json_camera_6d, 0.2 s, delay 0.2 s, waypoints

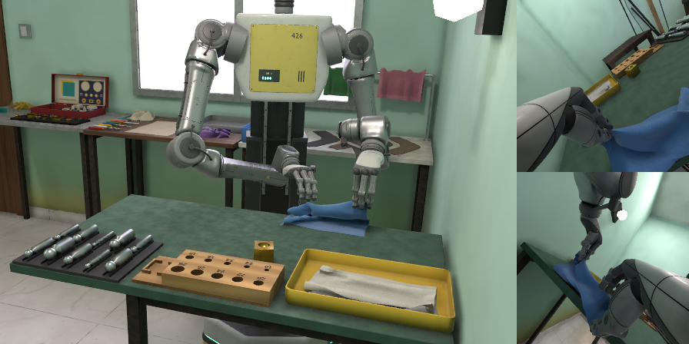R 144 87 1469, 10 89 -45, 15 -46 -88, 59, tips 12 13 134, 25 88 135, 7 88 135, -11 89 132. L 267 83 1329, -10 99 5, 28 -2 96, 0, tips 17 -41 135, 26 -53 135, 7 -53 136, -11 -51 132. Base. Camera 1303, 2 -96 -28
{"right": {"position": [0.144, 0.087, 1.469], "rotation": [0.983, -0.022, 0.184, 0.154, -0.456, -0.876], "gripper": 0.059, "thumb": [0.012, 0.013, 0.134], "index": [0.025, 0.088, 0.135], "middle": [0.007, 0.088, 0.135], "ring": [-0.011, 0.089, 0.132]}, "left": {"position": [0.267, 0.083, 1.329], "rotation": [-0.955, -0.105, 0.278, 0.281, -0.022, 0.959], "gripper": 0.000, "thumb": [0.017, -0.041, 0.135], "index": [0.026, -0.053, 0.135], "middle": [0.007, -0.053, 0.136], "ring": [-0.011, -0.051, 0.132]}, "base": [0.000, 0.000, 0.000]}

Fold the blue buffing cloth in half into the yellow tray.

{"right": {"position": [0.149, 0.117, 1.472], "rotation": [0.977, -0.033, 0.210, 0.163, -0.516, -0.841], "gripper": 0.059, "thumb": [0.012, 0.013, 0.134], "index": [0.025, 0.089, 0.136], "middle": [0.007, 0.088, 0.135], "ring": [-0.011, 0.089, 0.131]}, "left": {"position": [0.267, 0.083, 1.328], "rotation": [-0.955, -0.106, 0.278, 0.282, -0.025, 0.959], "gripper": 0.001, "thumb": [0.019, -0.061, 0.128], "index": [0.022, -0.045, 0.132], "middle": [0.006, -0.047, 0.133], "ring": [-0.011, -0.052, 0.132]}, "base": [0.000, 0.000, 0.000]}
